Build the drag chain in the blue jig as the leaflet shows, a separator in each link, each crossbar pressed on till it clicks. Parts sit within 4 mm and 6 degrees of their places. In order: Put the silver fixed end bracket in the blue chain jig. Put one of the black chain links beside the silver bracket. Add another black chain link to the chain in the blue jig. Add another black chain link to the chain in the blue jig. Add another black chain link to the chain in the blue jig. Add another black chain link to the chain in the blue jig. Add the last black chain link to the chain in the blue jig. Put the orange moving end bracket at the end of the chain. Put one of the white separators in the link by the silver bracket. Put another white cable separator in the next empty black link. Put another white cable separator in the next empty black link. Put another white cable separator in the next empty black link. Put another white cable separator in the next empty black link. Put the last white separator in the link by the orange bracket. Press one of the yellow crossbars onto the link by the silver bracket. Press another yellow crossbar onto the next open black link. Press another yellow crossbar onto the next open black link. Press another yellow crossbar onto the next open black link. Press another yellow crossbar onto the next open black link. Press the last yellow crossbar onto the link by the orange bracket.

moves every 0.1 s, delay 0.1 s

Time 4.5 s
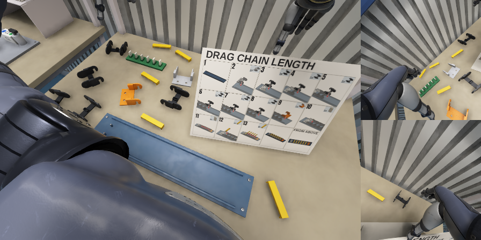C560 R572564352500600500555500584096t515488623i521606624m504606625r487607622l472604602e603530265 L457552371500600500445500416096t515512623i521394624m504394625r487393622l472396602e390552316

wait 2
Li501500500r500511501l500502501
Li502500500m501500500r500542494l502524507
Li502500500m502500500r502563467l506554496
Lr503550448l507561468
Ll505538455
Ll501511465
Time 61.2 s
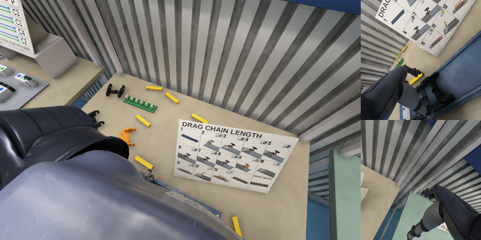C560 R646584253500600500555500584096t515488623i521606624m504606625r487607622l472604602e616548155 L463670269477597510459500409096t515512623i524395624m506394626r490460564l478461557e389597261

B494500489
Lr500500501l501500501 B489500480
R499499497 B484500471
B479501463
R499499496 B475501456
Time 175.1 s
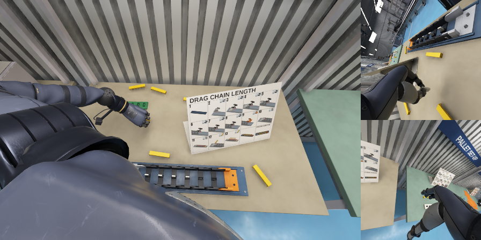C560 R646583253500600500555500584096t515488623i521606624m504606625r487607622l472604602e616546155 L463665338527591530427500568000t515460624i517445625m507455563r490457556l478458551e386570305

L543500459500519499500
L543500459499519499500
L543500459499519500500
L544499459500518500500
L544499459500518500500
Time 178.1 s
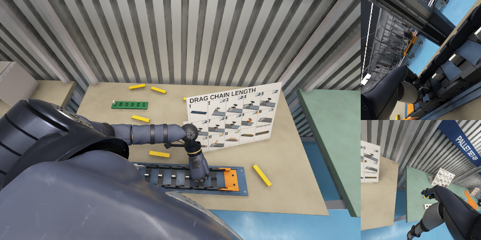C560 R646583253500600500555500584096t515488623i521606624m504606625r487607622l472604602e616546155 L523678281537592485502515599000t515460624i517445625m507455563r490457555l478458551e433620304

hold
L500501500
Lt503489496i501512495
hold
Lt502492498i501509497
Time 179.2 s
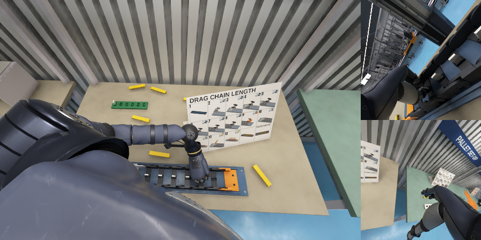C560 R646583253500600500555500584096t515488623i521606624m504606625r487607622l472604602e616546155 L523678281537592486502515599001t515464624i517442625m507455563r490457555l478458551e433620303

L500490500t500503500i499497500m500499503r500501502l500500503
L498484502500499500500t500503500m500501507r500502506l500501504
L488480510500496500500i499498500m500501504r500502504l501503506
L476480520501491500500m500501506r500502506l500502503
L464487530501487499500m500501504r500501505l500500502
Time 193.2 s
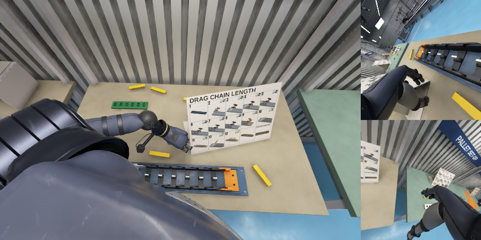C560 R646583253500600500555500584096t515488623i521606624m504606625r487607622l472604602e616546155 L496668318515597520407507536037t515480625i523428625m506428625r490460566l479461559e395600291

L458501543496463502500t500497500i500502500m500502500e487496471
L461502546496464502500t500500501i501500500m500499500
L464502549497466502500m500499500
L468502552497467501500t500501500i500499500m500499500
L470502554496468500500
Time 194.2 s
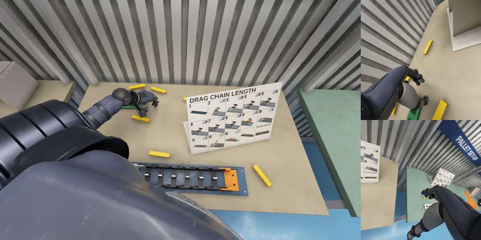C560 R646583253500600500555500584096t515488623i521606624m504606625r487607622l472604602e616546155 L457668373494599509438503422035t515478625i524428625m506428625r490460566l479461559e406612284

L472502554497469498500
L472502555498470498500
L472501554498470498500
L473501553498470497500
L475502550499471497500
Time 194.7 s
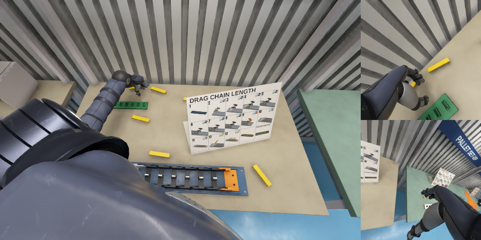C560 R646583253500600500555500584096t515488623i521606624m504606625r487607622l472604602e616546155 L443669400496600502485501401035t515478625i524428625m506428625r490460566l479461559e420617298

L478503544500475498500
L486507531500482499500
L493510519500489500500
L498508508500495500500
hold
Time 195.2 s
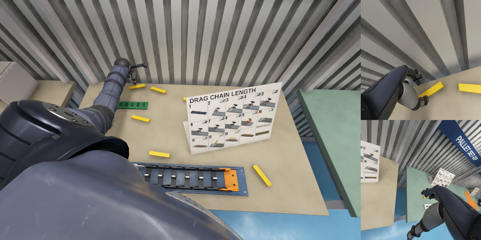C560 R646583253500600500555500584096t515488623i521606624m504606625r487607622l472604602e616546155 L432672420500600500526500403035t515478625i524428625m506428625r490460566l479461559e434611317

hold
L502500500
L502502500
L501508499
L500515498
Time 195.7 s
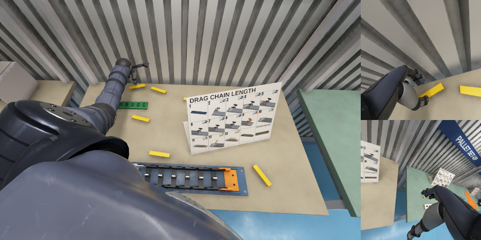C560 R646583253500600500555500584096t515488623i521606624m504606625r487607622l472604602e616546155 L432672420500600501526500403035t515478625i524428625m506428625r490460566l479461559e434611317

L500520498499501500500
L500522499
L500519500
L500514500
L500506500
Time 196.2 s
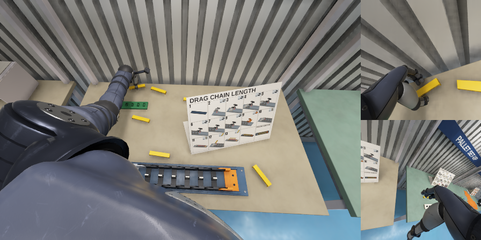C560 R646583253500600500555500584096t515488623i521606624m504606625r487607622l472604602e616546155 L432682420500600499525499403035t515478625i524428625m506428625r490460566l479461559e437610320

hold
hold
hold
L500501500t500495500i500504500m500504500
Lt500494500i500505500m500505500
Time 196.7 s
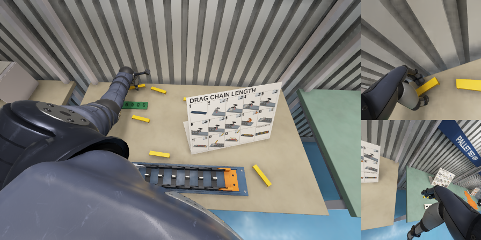C560 R646583253500600500555500584096t515488623i521606624m504606625r487607622l472604602e616546155 L432684420500600500525500403035t515478625i524428625m506428625r490460566l479461559e438609320

L500500500i500505500m500505500
Lt500495500i500505500m500505500
Lt500495500i500505500m500505500
Li500505500m500505500
Lt500496500i500505500m500505500
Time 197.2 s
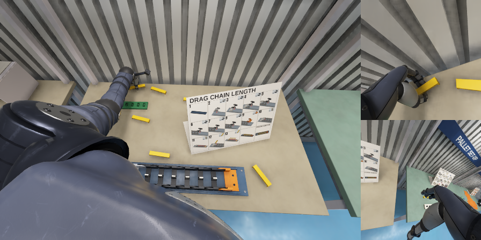C560 R646583253500600500555500584096t515488623i521606624m504606625r487607622l472604602e616546155 L432684420500600500525500403020t515470625i524436625m506436625r490460566l479461559e438609320

Lt500497499i500501499m500501499
Lt501490497i499503498m500503498r500499499l500499499
Lt501483495i499506498m500506497r500500497l501500497
Lt501483494i499508498m500508497l501500497
L500498500i499509498r500500497l501500497
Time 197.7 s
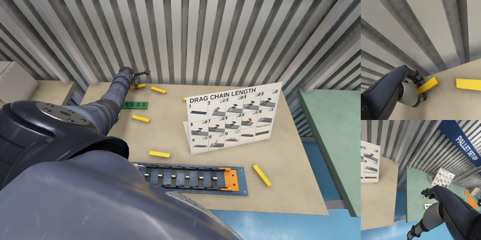C560 R646583253500600500555500584096t515488623i521606624m504606625r487607622l472604602e616546155 L432684420500600500525500403016t515468624i524437625m506437625r490460564l479461558e438609320

L501496500r500500497l500500498
L501490499m499509497l500500498
L501483496500502500500t502484495r500500497l500500498
L502473487500508500500
L505467475500515500500r500499497l500499498
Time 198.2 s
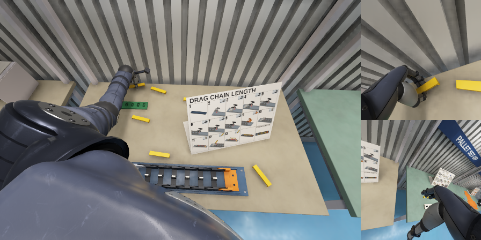C560 R646583253500600500555500584096t515488623i521606624m504606625r487607622l472604602e616546155 L432680419500600500524500403015t515468624i524438625m506438625r490460560l479461554e436611317

L508473459500524500500
L512483446500532500500
L513493440499535499500r500499499l500499499
L514498440499536499500
L514500440499536499500
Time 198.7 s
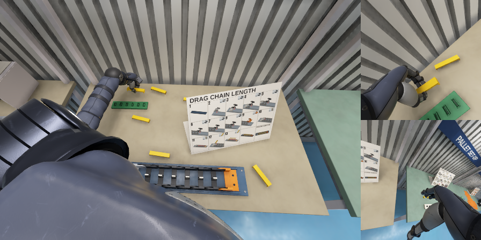C560 R646583253500600500555500584096t515488623i521606624m504606625r487607622l472604602e616546155 L437668396499600500478500403015t515468624i524438625m506438625r490459557l479460552e414615295

L514500440499536499500r499499499l500499499
L513501440499536499500
L513501440499535499500
L513500440499531499500
L513500440500527499500
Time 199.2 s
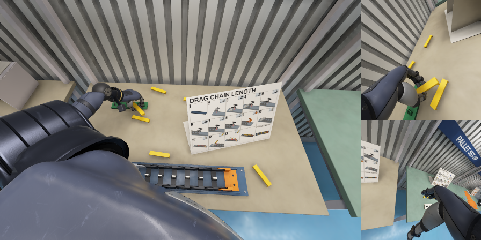C560 R646583253500600500555500584096t515488623i521606624m504606625r487607622l472604602e616546155 L445668363499600500422499437015t515468624i524438625m506438625r490458556l478458551e396605278

L513499440500522500500e489489470
L513499440499518500500
L514499440499514499500
L514499440499512499500
L513499440499512500500
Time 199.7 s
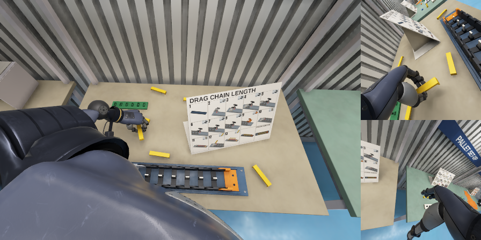C560 R646583253500600500555500584096t515488623i521606624m504606625r487607622l472604602e616546155 L453667327500600501403500474015t515468624i524438625m506438625r490458556l478458551e389596258

L513499441499512500500
L513499441500512500500
L513499441500512500500
L513499445499511500500e501487473
L511500453499509500500
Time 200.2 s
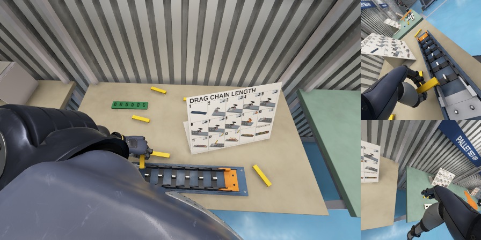C560 R646583253500600500555500584096t515488623i521606624m504606625r487607622l472604602e616546155 L459667298499600501400499494015t515468624i524438625m506438625r490458556l478458551e387589244

L507506469499506500500
L503512484500503499500
L501509495
L500503499499500500500
hold
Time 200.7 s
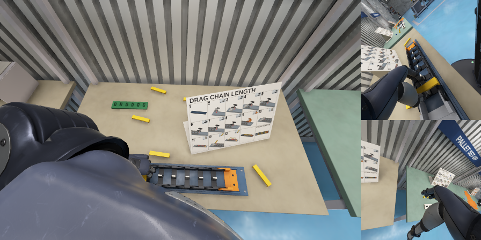C560 R646583253500600500555500584096t515488623i521606624m504606625r487607622l472604602e616546155 L463670283500600501400500504015t515468624i524438625m506438625r490458556l478458551e388587237

hold
L501504501500501499500
L502508503499502498500
L501509503
L500507501
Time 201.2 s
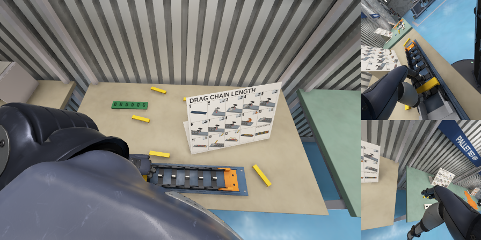C560 R646583253500600500555500584096t515488623i521606624m504606625r487607622l472604602e616546155 L463672284501600499400501505015t515468624i524438625m506438625r490458556l478458551e388588240

L500506500
L500506499
L500505499
L500504500
hold
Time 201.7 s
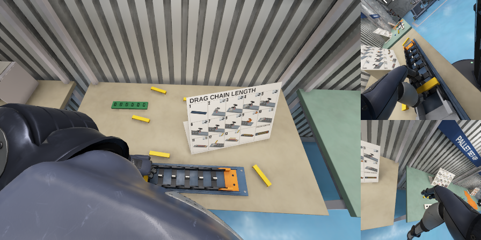C560 R646583253500600500555500584096t515488623i521606624m504606625r487607622l472604602e616546155 L463675284501600499400501506015t515468624i524438625m506438625r490458556l478458551e389590241

L500503500
hold
hold
L500501500t502488497i499506498m500506498r500499500
L500499500t501496499i500502499m500502499
L500499500t500501500i500499500m500499500r500501500
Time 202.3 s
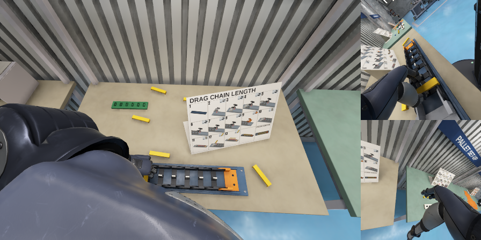C560 R646583253500600500555500584096t515488623i521606624m504606625r487607622l472604602e616546155 L463675284501600499400502506015t515468624i524438625m506438625r490458556l478458551e389590241

L500497500t500502500i500498500m500498500r500501500
L499491501500499500500t500503500i500497500m500497500
L498486505500497500500t500503500i500496500m500496500
L495487521500490500500t500507500i500492500m500492500r500500503l500502504e502500495
L491491539500481500500r500501503l500501503
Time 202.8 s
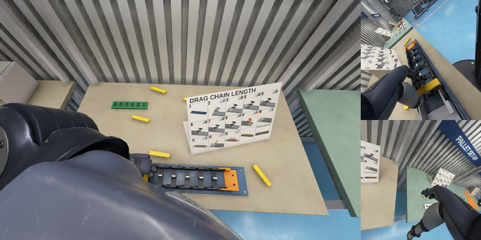C560 R646583253500600500555500584096t515488623i521606624m504606625r487607622l472604602e616546155 L463672285501600499400501504022t515472624i524435625m506435625r490458556l478458551e388588240

L488496552500474500500r500501507l501502505
L487499558501471501500
L486499560501470501500t500501500
L486499560500470500500r500500502l500500502e524532505
L486500560500470500500r500500502
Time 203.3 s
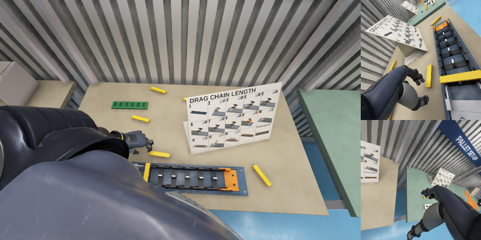C560 R646583253500600500555500584096t515488623i521606624m504606625r487607622l472604602e616546155 L457669312501600500409501458035t515478624i524428625m507428625r490460563l479461556e395598240

L486500559500470501500r500500502l500500502
L486500560501470502500
L486500560501470501500r500500501l501500501
L487500556500472501500l501500501
L489501549500475501500
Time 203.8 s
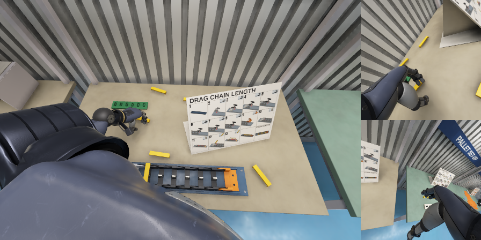C560 R646583253500600500555500584096t515488623i521606624m504606625r487607622l472604602e616546155 L449669344501600500446501416035t515478624i524428625m507428625r490460566l478461559e410616250

L493506535501482501500
L496510521501489501500
L498507509
L499502502500499501500
hold
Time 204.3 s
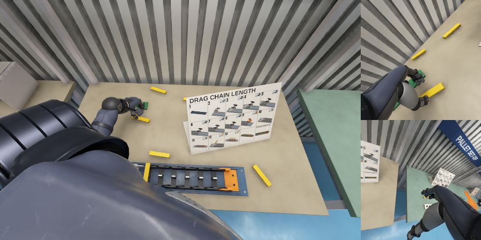C560 R646583253500600500555500584096t515488623i521606624m504606625r487607622l472604602e616546155 L446672361501600500472500404035t515478624i524428625m507428625r490460566l479461559e421624260

hold
L500508500
L500516499
L500521499e508504497
L500522499e509504498
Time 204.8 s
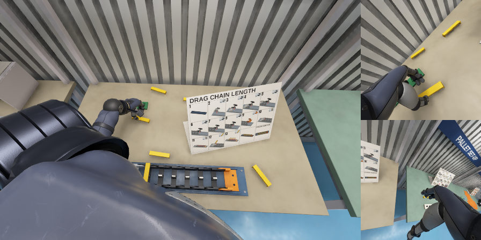C560 R646583253500600500555500584096t515488623i521606624m504606625r487607622l472604602e616546155 L445675361500600500472500404035t515478624i524428625m507428625r490460566l479461559e422624260

L500518500e505503499
L500513500e503501500
L500507500e501501500
Le500500499
hold
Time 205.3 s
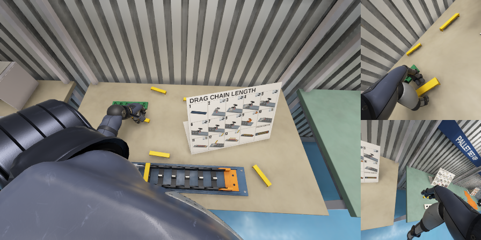C560 R646583253500600500555500584096t515488623i521606624m504606625r487607622l472604602e616546155 L445684361500600500472500404035t515478624i524428625m507428625r490460566l479461559e425625260

hold
Lt500496500i500504500m500504500
Lt500495500i500505500m500505500
Lt500495500i500505500m500505500
Lt500496500i500505500m500505500
Lt500496500i500505500m500505500
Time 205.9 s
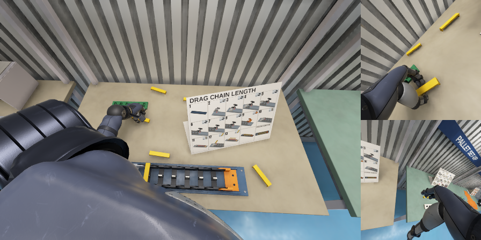C560 R646583253500600500555500584096t515488623i521606624m504606625r487607622l472604602e616546155 L445684361500600500472500404025t515473624i524433625m506433625r490460566l479461559e425625260

Lt500496500i500505500m500505500
Lt500496500i500505500m500505500
Lt500501500i500505500m500505500
Lt500494498i499502499m500502499r500500499
L500501500t501487496i499504498m499504497r500500497l500500498
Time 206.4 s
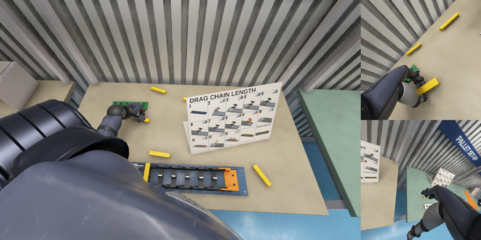C560 R646583253500600500555500584096t515488623i521606624m504606625r487607622l472604602e616546155 L445684361500600500472500404018t515472625i524439626m507439626r490460566l479461559e425625260

Lt502480494i498506498m499505497
L500499500t502483495i499507498m499507497r500500497l501500497
L500496500i499508497r500500497
L500490499t501485495i499509497m500508497l501499498
L501484497500502500500r500500497l500500498
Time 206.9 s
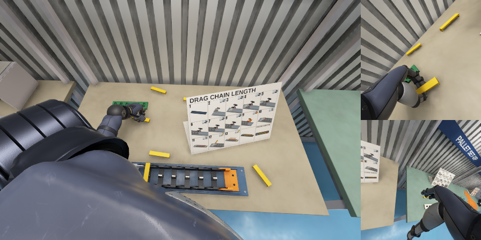C560 R646583253500600500555500584096t515488623i521606624m504606625r487607622l472604602e616546155 L445683361500600500472500404015t515469624i524438625m506438625r490460562l479461556e425625260

L506474488500506500500
L510467477500511500500r500499497l500500498
L516472462500518500500
L521482451500524500500r500499498l500499498
L523491446499527500500
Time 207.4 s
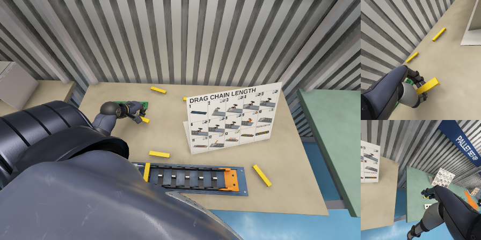C560 R646583253500600500555500584096t515488623i521606624m504606625r487607622l472604602e616546155 L450670351499600500457500410015t515469624i524439625m506439625r490459558l479460553e416621253

L524497445499528500500r500499498l500499498
L524499445499528499500e475474481
L524499445499528499500
L524499444500528499500r499499499l500499500
L524499444500528499500
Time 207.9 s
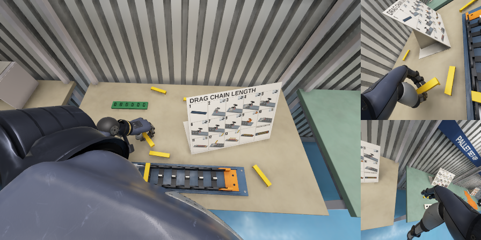C560 R646583253500600500555500584096t515488623i521606624m504606625r487607622l472604602e616546155 L464667318499600500415499447015t515469624i524439625m506439625r490458556l478459551e400604241

L524499444499528500500
L523499446499527500500e488487502
L522500450499525500500e492492502
L519502456500523499500e495496504
L512507470500515499500e499500505
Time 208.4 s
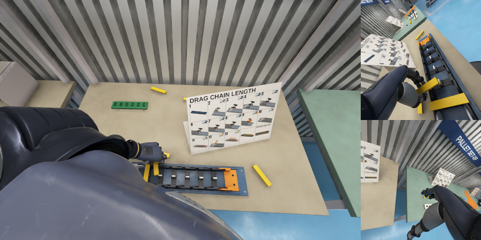C560 R646583253500600500555500584096t515488623i521606624m504606625r487607622l472604602e616546155 L475666292499600501401499490015t515469624i524439625m506439625r490457556l478458551e395598241

L506512485499507500500e501504504
L502509495499503500500e502504503
Le500501502
L500500500
hold
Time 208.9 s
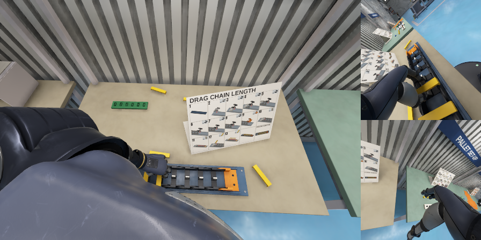C560 R646583253500600500555500584096t515488623i521606624m504606625r487607622l472604602e616546155 L479670283500600500400500505015t515469624i524439625m506439625r490457556l478458551e394599242

L500501500
L500504500499500499500
L500507501499501498500
L499508501
L499508501
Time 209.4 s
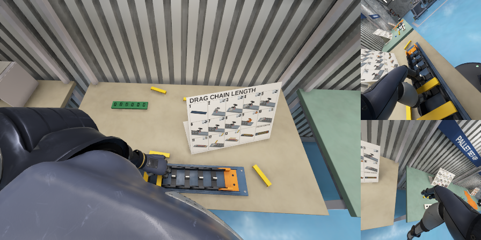C560 R646583253500600500555500584096t515488623i521606624m504606625r487607622l472604602e616546155 L479672283501600499400501506015t515469624i524439625m506439625r490457556l478458551e394599243

L500507500
L501505500
L500505500
L500505500
hold
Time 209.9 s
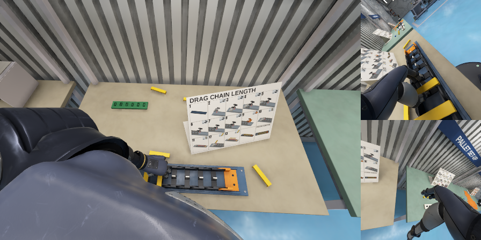C560 R646583253500600500555500584096t515488623i521606624m504606625r487607622l472604602e616546155 L479675283502600499400502506015t515469624i524439625m506439625r490457556l478458551e395600244

hold
L500501500t501488497i499505498m500505498
L500500500t500496499i500502499m500502499
L500499500t500501500i500499500m500499500
L500497500t500502500i500498500m500498500
L500492501t500503500i500497500m500497500
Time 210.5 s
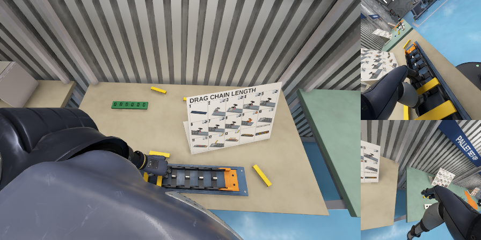C560 R646583253500600500555500584096t515488623i521606624m504606625r487607622l472604602e616546155 L479674283501600499400501506019t515472624i524438625m506438625r490457556l478458551e394600244

L499487505500498500500t500504500i500496500m500496500
L498487521500494500500t500507500i500492500m500492500r500500503l501502502
L496490539500489500500t500505500i500493500m500493500r500501504l500501503e505509509
L495495552500486500500i500495500m500495500r500502507l501502506e509515513
L495499558500484500500r500501504e511518518
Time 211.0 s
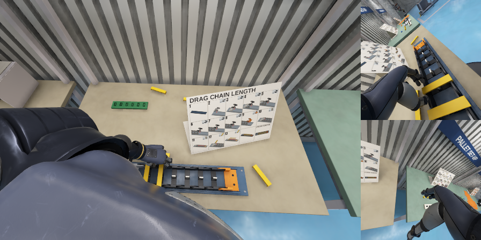C560 R646583253500600500555500584096t515488623i521606624m504606625r487607622l472604602e616546155 L478669295502600500400501494033t515478624i524430625m506430625r490458559l478460554e395601247

L494500560500484500500r500500504l500500503e513519522
L494499560500484500500r500500502l500500502e514520523
L494499560501483501500r500500502
L494500560501483501500r500500502
L494500560500484500500l501500501
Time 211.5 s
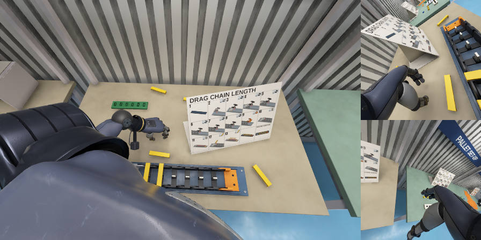C560 R646583253500600500555500584096t515488623i521606624m504606625r487607622l472604602e616546155 L475669328501600500407501464035t515478624i524429625m506428625r490459565l478461559e402611258

L494500560500484500500r500501501
L494500560501483501500
L494500559501483501500e524513531
L494499559501484500500e525511533
L494499559501484500500e525507535
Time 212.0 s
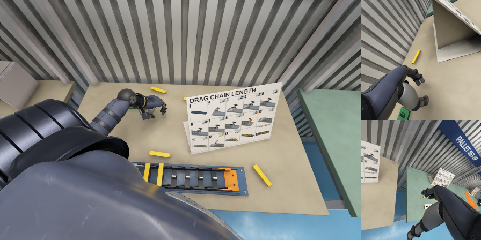C560 R646583253500600500555500584096t515488623i521606624m504606625r487607622l472604602e616546155 L471669364501600500424501435035t515479624i524429625m506428625r490460566l479461559e415620280

L494500559501483501500e526504537
L494500560500483501500e527501539
L494500560500484501500e529498540
L495500559501484501500
L496501554501485501500
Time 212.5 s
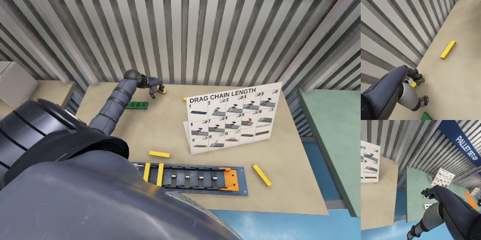C560 R646583253500600500555500584096t515488623i521606624m504606625r487607622l472604602e616546155 L468669394501600499446500416035t515479624i524429625m506428625r490460566l479461559e427620297

L496502548501487501500
L496505534501490501500
L498509520501494501500
L499507509
hold
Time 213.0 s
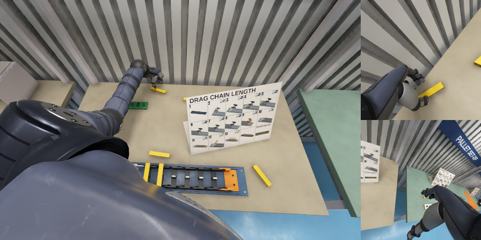C560 R646583253500600500555500584096t515488623i521606624m504606625r487607622l472604602e616546155 L466672413500600499462499407035t515478624i524429625m506428625r490460566l479461559e440614314

L499500499501500500500
hold
L500502500
L500508500
L500515499
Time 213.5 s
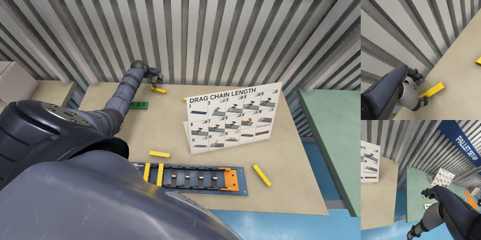C560 R646583253500600500555500584096t515488623i521606624m504606625r487607622l472604602e616546155 L466672413500600500462500407035t515478624i524429625m506428625r490460566l479461559e440615314

L500520499
L500522499500499500500
L500519499
L500514500
L500507500
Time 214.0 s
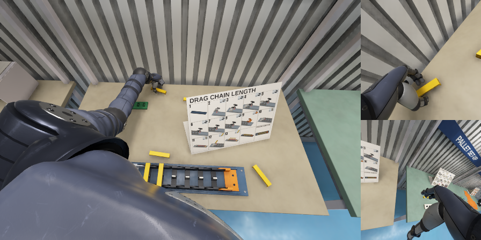C560 R646583253500600500555500584096t515488623i521606624m504606625r487607622l472604602e616546155 L466683413500600500463500407035t515478624i524429625m506428625r490460566l479461559e442615315

hold
hold
hold
Lt500495500i500504500m500504500
hold
Li500504500m500504500
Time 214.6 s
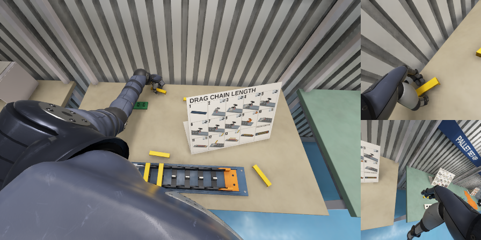C560 R646583253500600500555500584096t515488623i521606624m504606625r487607622l472604602e616546155 L466684413500600500463500407031t515476624i524431625m506430625r490460566l479461559e443614316

Lt500496500i500504500m500504500
Li500504500m500504500
L500500500t500497500i500504500m500504500
Lt500496500i500504500m500504500
Li500504500m500504500
